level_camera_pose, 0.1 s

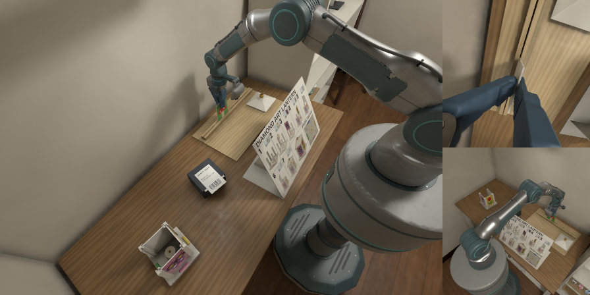R -60 707 789, 0 100 0, 80 0 -60, 2. Base. Camera 823, -7 80 59, 100 9 0
R485677447500600500580500440002 B500500500

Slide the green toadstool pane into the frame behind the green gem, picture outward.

R485673447500600500580500440000
